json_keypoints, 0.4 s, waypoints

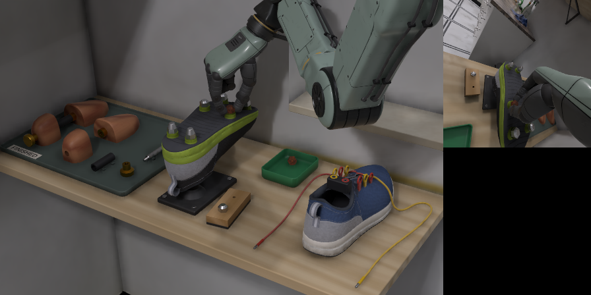R 565 -316 975, 14 -10 -98, 60 80 1, 4, tips 21 40 148, 21 71 150, 9 54 76, -14 52 68. Camera -183 850 1647, 48 -73 -49, -85 -53 -4
{"arm": {"points": [547.5, -304.4, 1093.3, 557.3, -326.0, 975.1, 571.7, -306.8, 975.2], "thumb": [20.8, 39.5, 148.3], "index": [21.3, 71.3, 149.8], "middle": [8.6, 53.8, 75.6], "ring": [-13.7, 51.7, 67.6]}}

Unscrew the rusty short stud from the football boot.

{"arm": {"points": [554.7, -303.1, 1093.9, 554.8, -325.0, 975.1, 576.3, -309.9, 975.3], "thumb": [21.4, 37.4, 148.7], "index": [21.3, 72.3, 149.8], "middle": [8.5, 53.5, 75.6], "ring": [-13.8, 51.8, 67.6]}}
